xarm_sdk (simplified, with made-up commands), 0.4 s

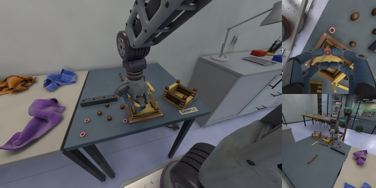R 621 78 62, 0 0 -100, 86 51 0, 14, tips 18 -18 131, 18 12 130, -18 7 129, -18 -6 129. Base. Head -20 39. Camera 330 161 375, 73 -27 -63, -34 -94 0
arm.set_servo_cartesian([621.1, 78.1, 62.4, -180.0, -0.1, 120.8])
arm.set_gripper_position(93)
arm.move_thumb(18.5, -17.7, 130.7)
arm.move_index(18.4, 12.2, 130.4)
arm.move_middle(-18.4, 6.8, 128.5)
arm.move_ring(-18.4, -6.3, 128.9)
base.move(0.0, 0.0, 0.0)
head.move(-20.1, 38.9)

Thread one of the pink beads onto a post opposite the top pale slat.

arm.set_servo_cartesian([621.2, 78.2, 42.0, -180.0, -0.1, 120.8])
arm.set_gripper_position(105)
arm.move_thumb(18.5, -18.2, 130.2)
arm.move_index(18.4, 13.2, 130.4)
arm.move_middle(-18.4, 7.8, 128.5)
arm.move_ring(-18.4, -7.3, 128.9)
